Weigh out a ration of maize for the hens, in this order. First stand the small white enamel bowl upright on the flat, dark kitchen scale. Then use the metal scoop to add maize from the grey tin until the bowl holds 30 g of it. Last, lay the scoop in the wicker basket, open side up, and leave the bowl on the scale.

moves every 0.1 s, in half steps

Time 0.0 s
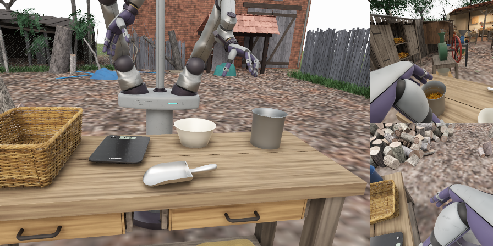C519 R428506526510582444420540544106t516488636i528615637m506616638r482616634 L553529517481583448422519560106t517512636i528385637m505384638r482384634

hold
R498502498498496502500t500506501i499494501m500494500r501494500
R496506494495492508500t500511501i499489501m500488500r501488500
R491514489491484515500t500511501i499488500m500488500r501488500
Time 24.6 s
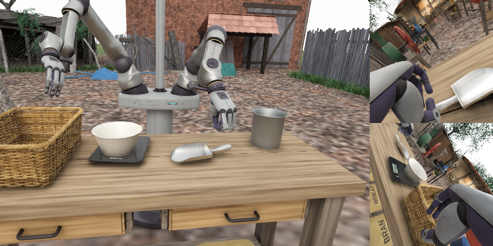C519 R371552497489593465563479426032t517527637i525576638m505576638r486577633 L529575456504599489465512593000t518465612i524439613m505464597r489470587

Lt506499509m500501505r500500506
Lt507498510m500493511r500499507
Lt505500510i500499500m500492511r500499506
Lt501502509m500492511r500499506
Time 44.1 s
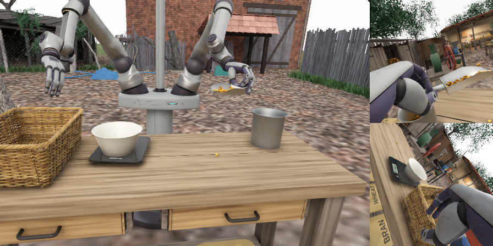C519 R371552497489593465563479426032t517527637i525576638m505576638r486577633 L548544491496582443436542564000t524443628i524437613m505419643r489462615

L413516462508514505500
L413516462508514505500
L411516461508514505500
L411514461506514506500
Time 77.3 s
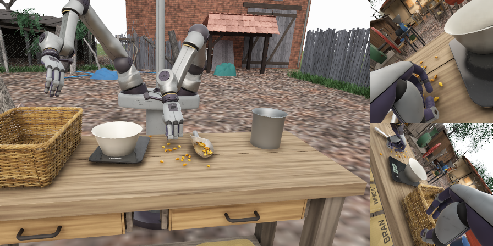C519 R371552497489593465563479426032t517527637i525576638m505576638r486577633 L485590474501600496471504596000t518461612i524437614m506463598r489469588

L498490500
L500496500
hold
hold
hold
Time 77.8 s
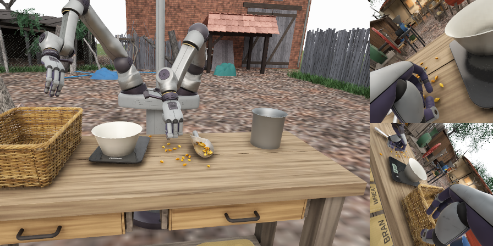C519 R371552497489593465563479426032t517527637i525576638m505576638r486577633 L485590474501600496471504596000t518461612i524437614m506463598r489469588

hold
hold
L500506498t500506502i501495500
L500512498
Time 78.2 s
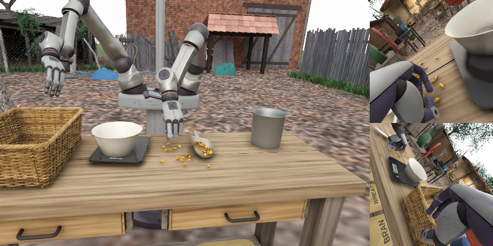C519 R371552497489593465563479426032t517527637i525576638m506576638r486577633 L485590474501600496471504596000t518462613i524435614m506463598r489469588

L502518500
L502524500t499501499
L500524500
L500518500
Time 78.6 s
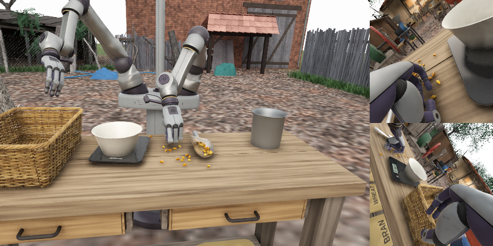C519 R371552497489593465563479426032t517527637i525576638m506576638r486577633 L485594474501600497471504596002t517466614i525432614m506463598r489469588

L500512500
L500510500
hold
hold
Lt501501500
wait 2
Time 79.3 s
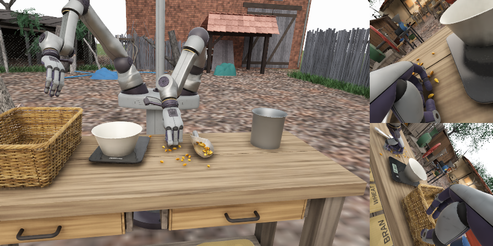C519 R371552497489593465563479426032t517527637i525576638m505576638r486577633 L485596474501600496471504596002t517466612i525432614m506463598r489469588

hold
Lt500498501i500502500
Lt500496501i500505500
hold
Lt500496500i499505500
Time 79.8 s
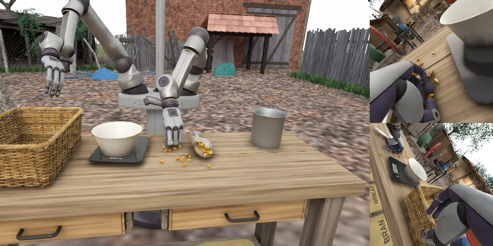C519 R371552497489593465563479426032t517527637i525576638m505576638r486577633 L485596474501600497471504596000t517463613i524436614m506463598r489469588

hold
Lt500498500
Lt500498500
Lt500498500
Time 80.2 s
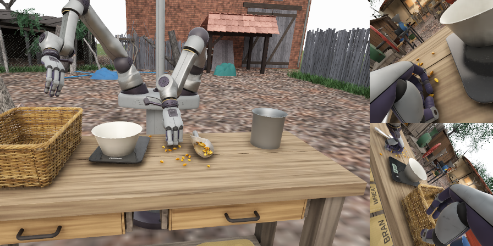C519 R371552497489593465563479426032t517527637i525576638m506576638r486577633 L485596474501600496471504596000t517460612i524439614m506463598r489469588

Lt501496498i500506497m500501498r500501498
Lt501491495i499511493m500502495r500502495
Lt501491495i499511494m500502495
Lt500502502i501495504m500499502r500499502
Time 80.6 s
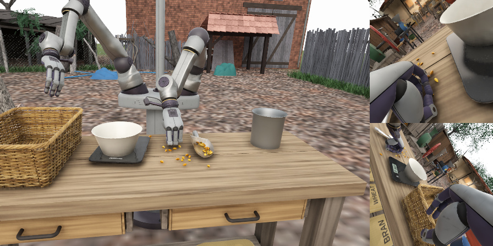C519 R371552497489593465563479426032t517527637i525576638m506576638r486577633 L485597474501600496471504596000t517456611i523446610m506465594r489471584

Li501491506
Li501490506
Li501492504
hold
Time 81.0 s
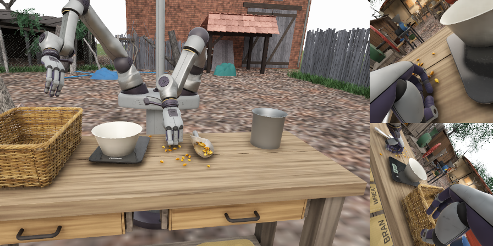C519 R371552497489593465563479426032t517527637i525576638m505576638r486577633 L485596474501600496471504596000t517459613i524437615m506464598r489469588

Li500497502
L500500500i500498502
Lt500499500i500499502
Li500500501
